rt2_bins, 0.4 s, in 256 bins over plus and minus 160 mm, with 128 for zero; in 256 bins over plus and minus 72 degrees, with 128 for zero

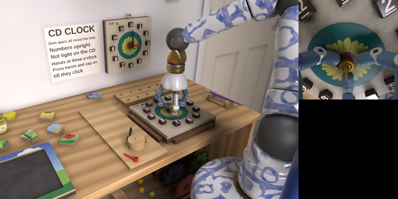R 429 16 33, 0 1 -100, -88 -47 0, 28, tips 0 -22 133, 19 11 132, -19 11 132. Base. Camera -166 559 489, 71 -53 -46, -58 -81 3

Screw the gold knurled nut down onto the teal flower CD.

0 128 129 128 128 128 127 226 128 131 128 124 125 128 132 126 128 128 128 128
